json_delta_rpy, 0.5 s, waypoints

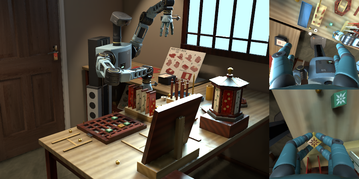R 362 -140 63, 0 0 -100, 86 -51 0, 6, tips 19 -11 130, 19 11 131, -19 11 131, -19 -10 131. L 396 114 503, 0 0 -100, 0 -100 0, 112, tips 19 66 131, 19 -66 131, -19 -66 131, -19 66 131. Base. Camera 1138 -1913 765, -42 86 -30, 90 44 2

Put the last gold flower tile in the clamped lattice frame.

{"right": {"position": {"x": -8.0, "y": -25.7, "z": 153.9}, "rotation": {"roll": -0.3, "pitch": 0.4, "yaw": -2.9}, "grip": 0.00, "thumb": {"thumb_x": -0.3, "thumb_y": 7.7, "thumb_z": -3.2}, "index": {"index_x": 0.0, "index_y": -13.3, "index_z": -5.8}, "middle": {"middle_x": 0.0, "middle_y": -12.3, "middle_z": -5.4}, "ring": {"ring_x": 0.0, "ring_y": 12.0, "ring_z": -5.4}}, "left": {"position": {"x": 0.0, "y": 0.4, "z": 0.0}, "rotation": {"roll": 0.0, "pitch": -0.1, "yaw": 0.0}}, "base": {"forward": 0.1, "left": 0.0, "turn_left": 0.0}}
